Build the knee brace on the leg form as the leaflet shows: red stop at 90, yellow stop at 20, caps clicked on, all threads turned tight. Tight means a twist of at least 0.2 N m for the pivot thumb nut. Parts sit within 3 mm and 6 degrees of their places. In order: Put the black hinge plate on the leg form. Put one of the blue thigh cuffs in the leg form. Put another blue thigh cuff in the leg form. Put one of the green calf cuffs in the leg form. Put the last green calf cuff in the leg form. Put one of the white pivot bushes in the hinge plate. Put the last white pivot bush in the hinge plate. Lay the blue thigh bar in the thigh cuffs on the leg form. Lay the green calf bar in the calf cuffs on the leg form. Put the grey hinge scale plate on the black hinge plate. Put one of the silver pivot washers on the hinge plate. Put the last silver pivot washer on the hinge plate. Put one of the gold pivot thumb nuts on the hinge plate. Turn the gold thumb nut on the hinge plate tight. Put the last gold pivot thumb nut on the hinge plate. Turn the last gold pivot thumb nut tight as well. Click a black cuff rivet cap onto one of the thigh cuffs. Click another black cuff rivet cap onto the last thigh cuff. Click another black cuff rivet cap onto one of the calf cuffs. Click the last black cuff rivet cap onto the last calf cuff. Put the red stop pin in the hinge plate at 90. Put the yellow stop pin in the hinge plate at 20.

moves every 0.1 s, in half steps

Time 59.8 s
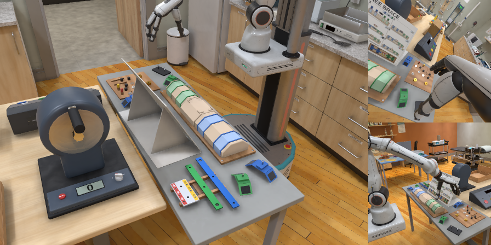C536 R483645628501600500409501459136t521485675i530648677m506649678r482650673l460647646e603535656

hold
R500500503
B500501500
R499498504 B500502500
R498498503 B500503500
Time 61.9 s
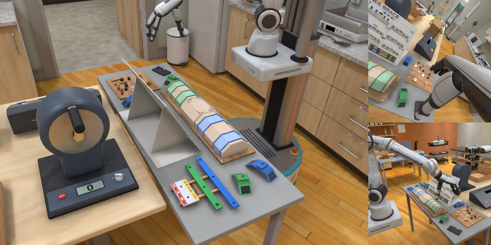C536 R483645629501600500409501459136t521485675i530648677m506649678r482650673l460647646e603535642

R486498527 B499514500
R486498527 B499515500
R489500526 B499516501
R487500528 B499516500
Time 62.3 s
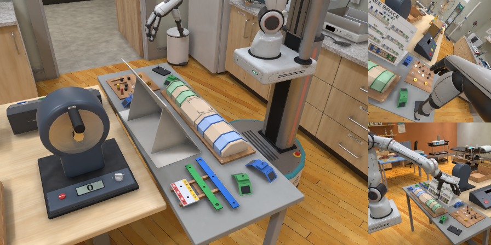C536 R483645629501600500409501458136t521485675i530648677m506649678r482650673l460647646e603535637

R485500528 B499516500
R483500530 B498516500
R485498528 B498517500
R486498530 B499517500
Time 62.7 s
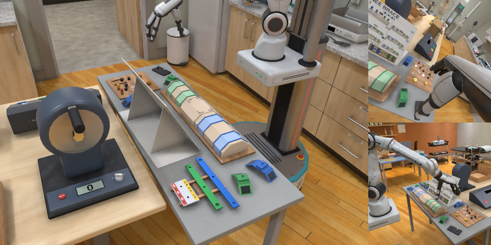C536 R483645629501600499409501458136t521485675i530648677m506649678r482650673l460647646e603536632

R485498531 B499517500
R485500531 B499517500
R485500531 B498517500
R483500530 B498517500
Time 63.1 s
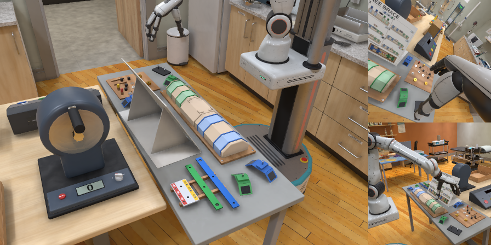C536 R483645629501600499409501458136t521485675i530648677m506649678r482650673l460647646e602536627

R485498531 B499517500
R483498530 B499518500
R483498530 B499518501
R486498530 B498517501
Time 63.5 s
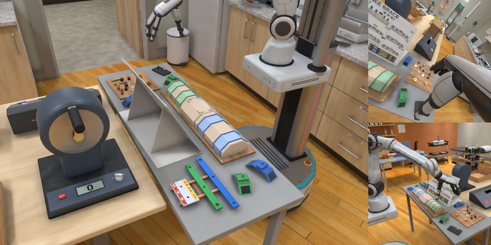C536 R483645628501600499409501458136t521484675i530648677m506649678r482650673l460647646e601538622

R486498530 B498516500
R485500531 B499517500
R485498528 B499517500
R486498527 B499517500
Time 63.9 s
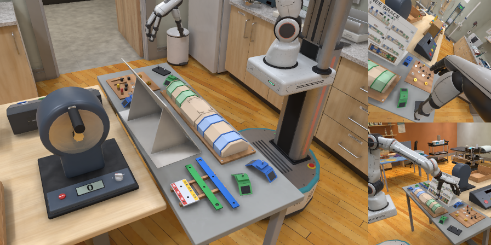C536 R483645628501600499409501458136t521484675i530648677m506649678r482650673l460647646e600539618

R487498528 B499516500
R486500527 B499515500
R486500527 B498515500
R487498528 B498515500
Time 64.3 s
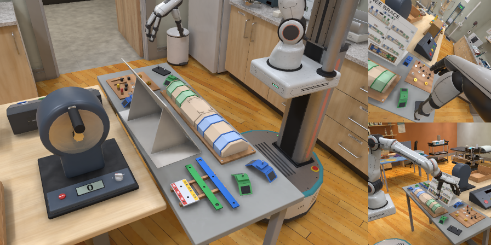C536 R483645628501600499409501458136t521484675i530648677m506649678r482650673l460647646e600540615

R490498525 B499514500
R488498523 B499514500
R488500523 B499513500
R489498522 B499513500
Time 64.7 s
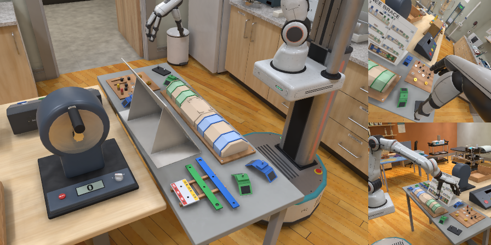C536 R483645629501600499409501458136t521484675i530648677m506649678r482650673l460647646e600542612

R490498520 B499512500
R492498519 B499512500
R492498519 B499511500
R492498519 B499510500
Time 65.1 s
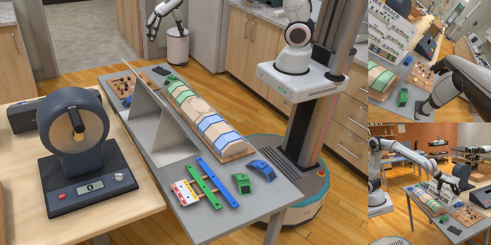C536 R483645628501600499409501458136t521484675i530648677m506649678r482650673l460647646e599543609

R493498517 B499509500
R494500515 B500509500
R493498513 B500508500
R495498511 B499507500
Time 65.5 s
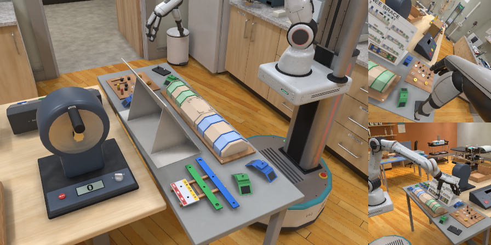C536 R483645629501600499409501458136t521484675i530648677m506649678r482650673l460647646e599545608

R496498509 B499506500
R496498509 B500506500
R497498508 B500505500
R498498506 B499504500
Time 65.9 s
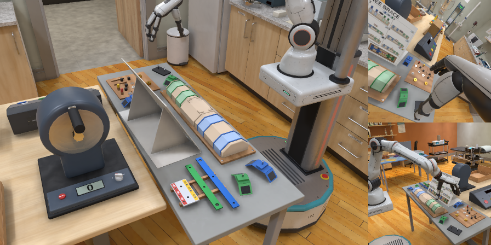C536 R483645628501600499409501458136t521484675i530648677m506649678r482650673l460647646e599545607

R499498504 B499503500
R500498503 B500502500
R500498503
B500501500
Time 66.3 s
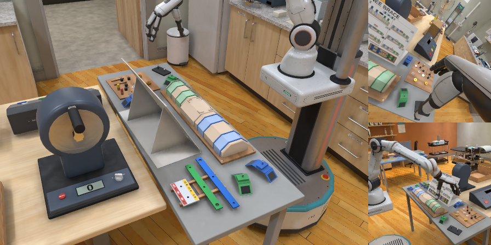C536 R483645628501600499409501458136t521484675i530648677m506649678r482650673l460647646e599546606

hold
hold
hold
hold
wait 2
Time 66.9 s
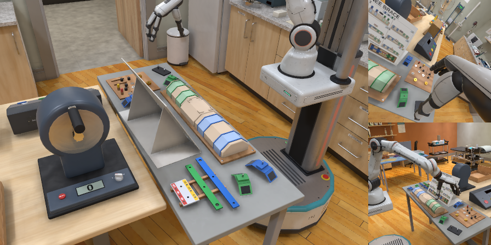C536 R483645628501600499409501458136t521484675i530648677m506649678r482650673l460647646e599546606

R503496500e504510498
Re507516497
Re507520497
Re505520496
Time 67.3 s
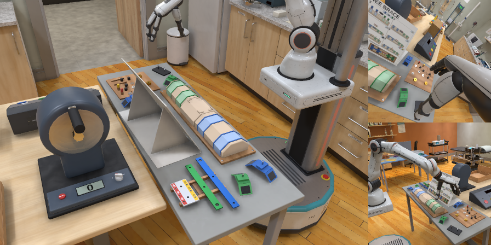C536 R483645629501600500409501458136t521484675i530648677m506649678r482650673l460647646e600549606

Re505524496
R501496498e507526497
Re507530497
Re507534497
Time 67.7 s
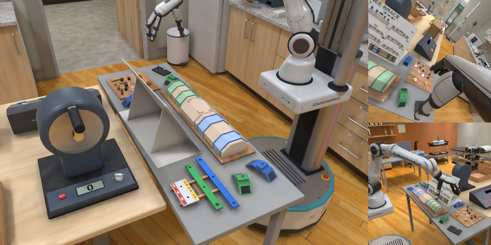C536 R483645628501600500409501458136t521484675i530648677m506649678r482650673l460647646e602554605

Re507536497
Re507536497
Re507538497
Re504540498
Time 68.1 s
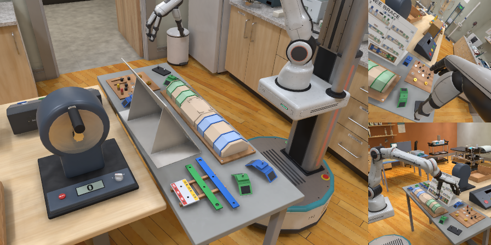C536 R483645628501600500409500459136t521484675i530648677m506649678r482650673l460647646e603562604

Re504540498
Re504540498
Re503540500
Re503540500
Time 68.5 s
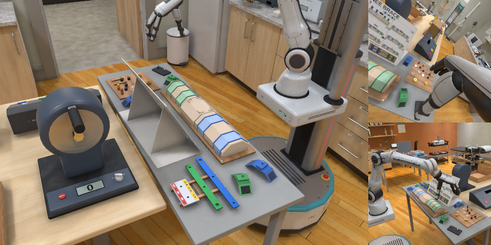C536 R483645629501600500409501459136t521484675i530648677m506649678r482650673l460647646e604571604

Re501540498
Re500540500
Re500540500
Re499542502
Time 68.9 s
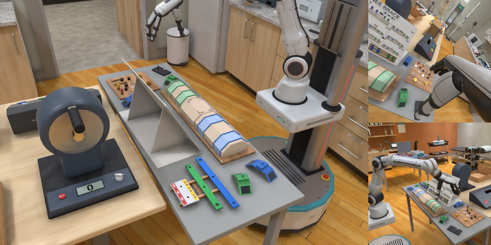C536 R483645628501600500409501459136t521484675i530648677m506649678r482650673l460647646e605580603

Re499542502
Re497536500
R503500500e497528500
Re497522500
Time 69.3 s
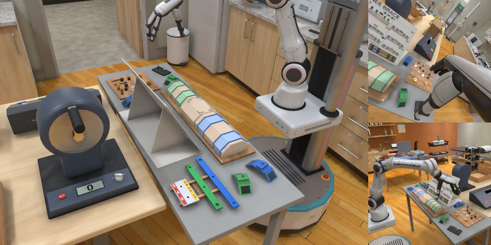C536 R483645628501600500409501459136t521484675i530648677m506649678r482650673l460647646e604587604

Re497518500
R501500498
Re499510502
hold
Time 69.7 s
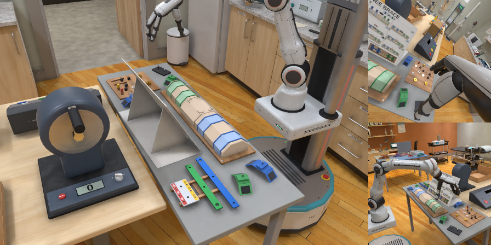C536 R483645628501600500409501459136t521484675i530648677m506649678r482650673l460647646e604590604

hold
hold
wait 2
Ri499500500m500495500
Ri496500500m500466495r500478502l501493503
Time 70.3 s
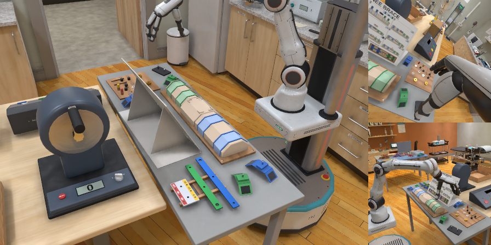C536 R483645628501600500409501459136t521485675i530648677m506648678r482650673l460647646e604591604

Ri494500500m501428470r500439488l503462509
Ri493500499m502430444r503414448l509420487
Rm503459442r503438427l509420448
Rm502486467l505457436
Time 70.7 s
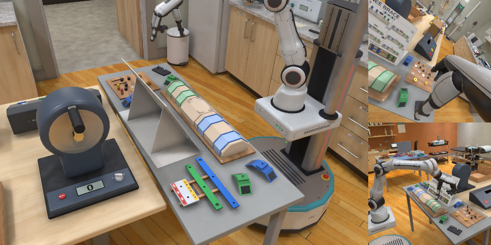C536 R483645628501600500409501459100t521484675i522644678m508566622r485558621l469562629e604591604

Rm501496489r501498479
Rm500498493r501500496l500504487
Rt500501500i499500500r501501494l501502494
R500496507t500507501i500494500r500501494
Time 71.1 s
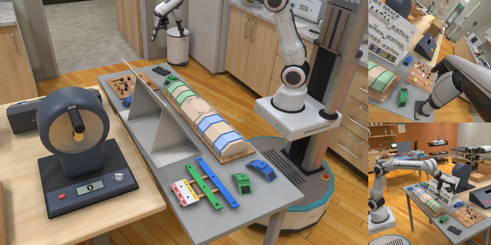C536 R483645628501600500409501459097t521484675i521643678m509562608r486556599l469556588e604591604

R498492516t500512501i500490500
R496508522500508500500t500515501i501489500
R496530526500516500500t500513500i500489499
R496542526500524500500t500512500i500489500
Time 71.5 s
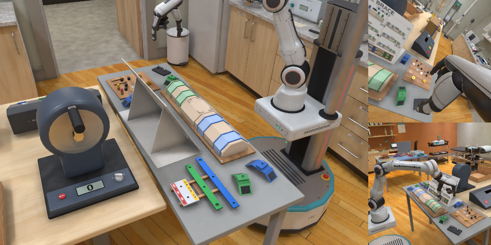C536 R482647633501600499407501464072t522502677i522628678m508562606r486557594l470556585e603591605

R494540525499532502500t500512500i500488500
R495538524500534503500t500512500i500487500
R496540522502534501500t500511500i500489500
R498540520502534501500t500509500i500495500
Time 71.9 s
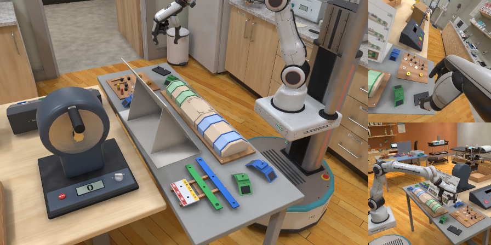C536 R481657639501600498401501488049t522517677i521612678m508562606r486557594l470556585e605590604

R495540521503534502500t500504500i500495500m500500499l500500499
R495538521503534502500t500499500i500499500l500499500
R495540521503534500500t500499500i500499500
R496540522503534500500t500502500i500501500
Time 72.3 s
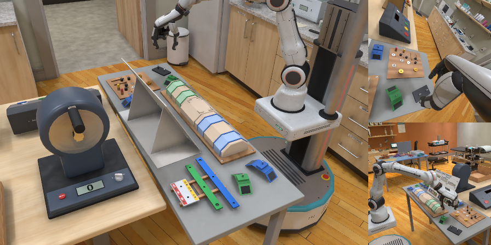C536 R479665643501600498401501510044t522520677i522609678m509562605r486557594l470555585e606590602

R496540522502536501500
R496540522502534501500
R496540519503534500500
R495540521504534501500
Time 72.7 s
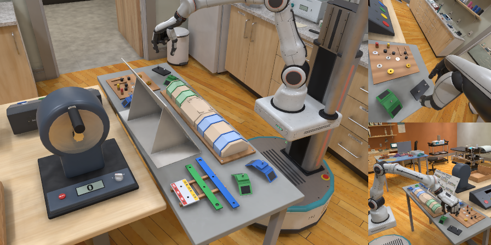C536 R478675649501600498408501539042t522522677i522610678m509562605r486557594l470555585e604590602

R495540521503534502500
R496540519502534501500
R496540519503532500500
R494536518503528500500
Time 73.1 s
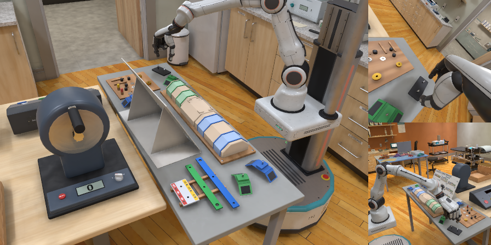C536 R477684654500600499421501561042t522522677i522610678m509562605r486557594l470555585e600592603

R496536516503526500500
R498528513503516500500
R499524509
R501516506
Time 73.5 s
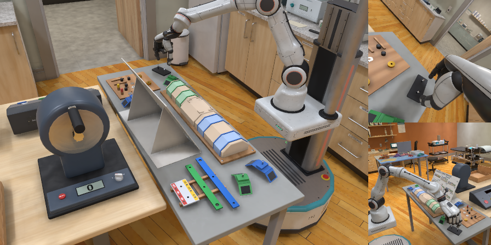C536 R476691657500600500429501570042t522522677i522610678m509562605r486557594l470555585e595595604

R502510501
R501504498
hold
hold
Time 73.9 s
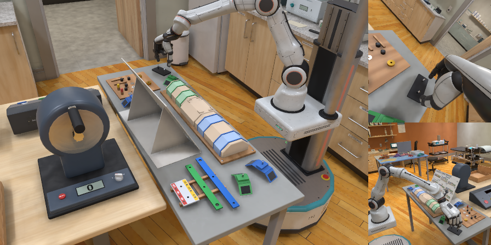C536 R476693657500600500429500570042t522522677i522610678m509562605r486557594l470555585e595595604

hold
hold
hold
hold
R503496500
hold
R503496500
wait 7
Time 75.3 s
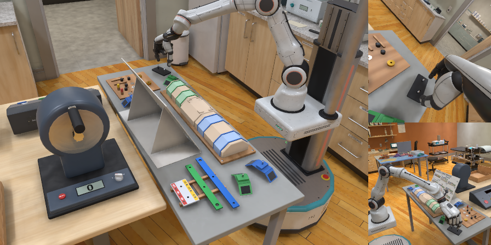C536 R476692657500600500429500570042t522522677i522610678m509562605r486557594l470555585e595595604

R495510497
R487522493499498502500
R487526493
R491522496
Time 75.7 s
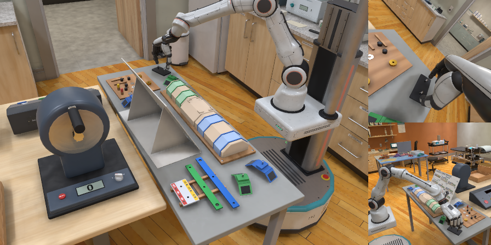C536 R474696657500600500428501570042t522522677i522610678m509562605r486557594l470555585e593596604

R497520498500500500500
R501518498
R501512498
R501508498
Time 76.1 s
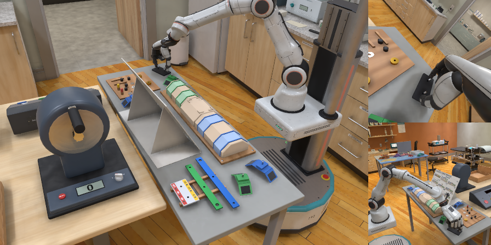C536 R473701656500600499428501570042t522522677i522610678m509562605r486557594l470555585e591598605

hold
hold
hold
Rt500506500i500495500
hold
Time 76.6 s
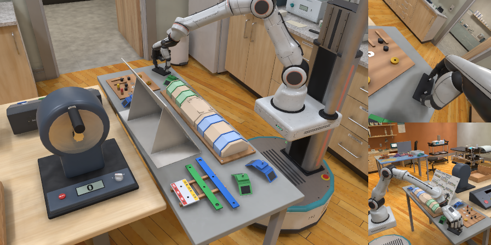C536 R473701656500600499428501570038t522525677i522607678m509562605r486557594l470555585e591598605

Ri500495500
Rt500504500i500495500
Rt499504500i499500500
Rt500501500i500498500
Rt500504499i500494499m500500498r500501498l500501498
Rt501508498i501490498m500500495r500500496l501501496
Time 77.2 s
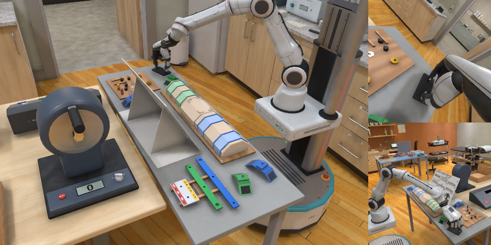C536 R473701656500600499428501570033t521528677i521605678m509562604r486557593l470555584e591598605

R503494500t501509498i501490498r500500496
R503488500t501510499i501490499m500500495r500500496l501501496
R502482501m500500496r500500496l501501496
R500478500m500500496r500501496
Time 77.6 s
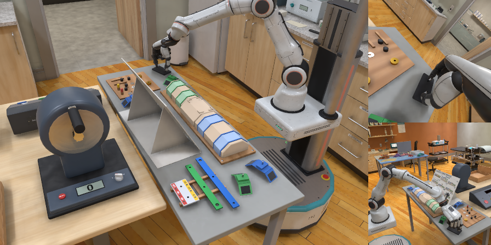C536 R473700656500600499428501570032t522529677i522603678m509562598r486557588l470557579e591597605

R501478498m500500496r500501496l500501497
Rm501500496r500501496l500501497
Rm501500496r500501496l500501497
Rm500501496r499501497l500501497
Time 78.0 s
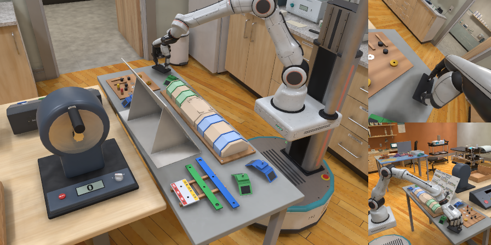C536 R473697656500600500428500570032t522529677i522603678m509562593r486558583l470558575e592597604

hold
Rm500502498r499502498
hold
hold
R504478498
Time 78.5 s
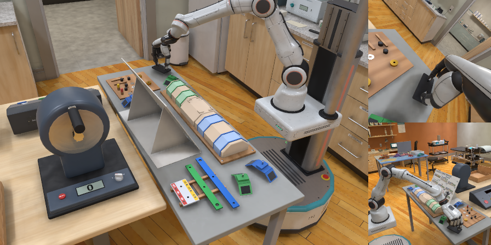C536 R473697656500600499428501570033t522529677i522603678m509564589r485560580l469559573e592597604

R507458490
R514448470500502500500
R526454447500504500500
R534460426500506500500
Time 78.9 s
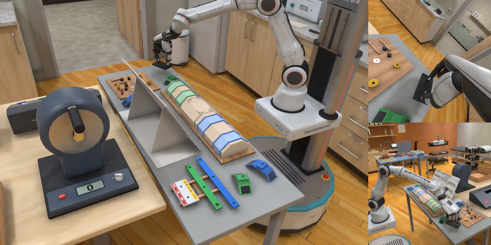C536 R476688650500600500429500571026t522534676i522598678m509564589r485560580l469559573e597593601

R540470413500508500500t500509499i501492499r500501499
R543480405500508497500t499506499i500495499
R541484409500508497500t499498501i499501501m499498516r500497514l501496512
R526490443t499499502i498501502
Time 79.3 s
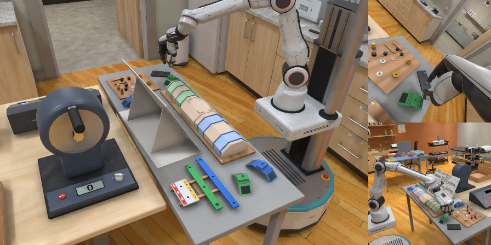C536 R484683631499600500434499575014t522541675i522591677m509562593r486559583l469557576e608588593

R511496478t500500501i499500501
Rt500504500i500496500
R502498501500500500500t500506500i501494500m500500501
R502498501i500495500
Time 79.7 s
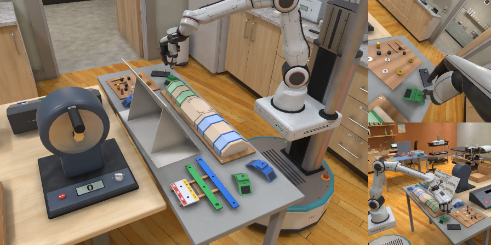C536 R485682628499600501434499575011t522543677i522590678m509562605r486557594l470555585e609587592

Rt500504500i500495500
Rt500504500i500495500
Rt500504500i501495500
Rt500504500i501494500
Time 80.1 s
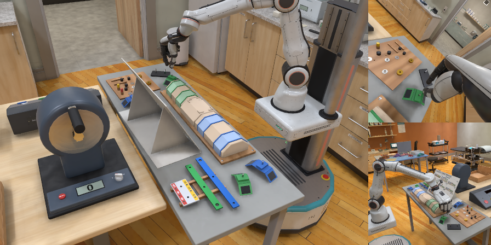C536 R485682628499600501434499575002t522549677i523583678m509562605r486557594l470555585e609587592

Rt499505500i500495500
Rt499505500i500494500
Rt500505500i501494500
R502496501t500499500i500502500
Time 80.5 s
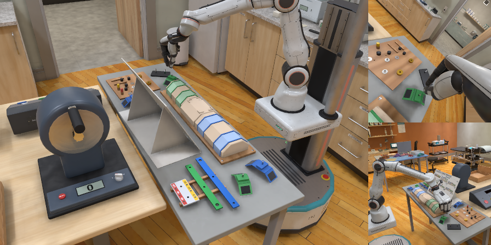C536 R485682628499600501434499575000t521555677i523576679m509562605r486557594l470555585e609587592

R497486508t500492500i498514501
R493476517t500486500i498515500
R489484526500490500500t500483500i498519500
R486502534500480500500t500482500i499516499
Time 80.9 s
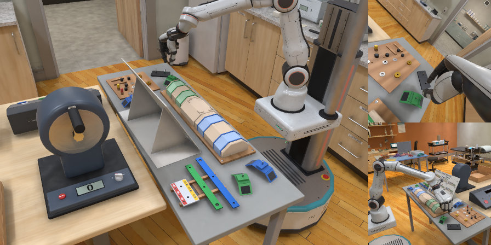C536 R484679632499600501432499574014t521541677i522592679m509562605r486557594l470555585e608588593

R486510534500472500500t500483500i500517499
R487512528500468500500t500488500i500512500
R489512526499466502500t500493500i500507500
R489512526499466502500
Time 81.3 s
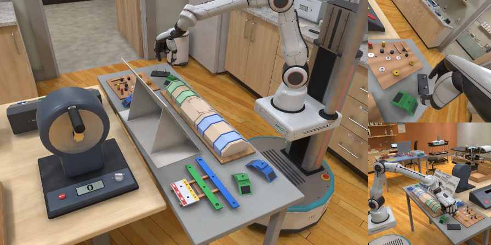C536 R480682638501600500417501556040t521524677i521610678m509562605r486557594l470555585e606589597

R489514529499466502500
R489514526499466502500
R489514526499466502500
R489514526500466503500
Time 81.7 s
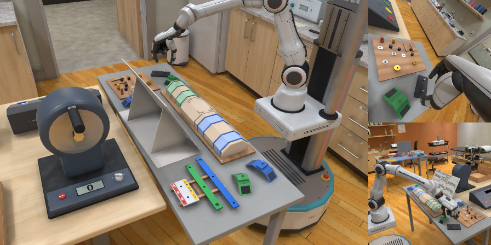C536 R478685643501600500406501535042t521523677i521610678m509562605r486557594l470555585e602591602

R489518526499466502500
R490518525499470502500
R492516521499480502500
R493516517
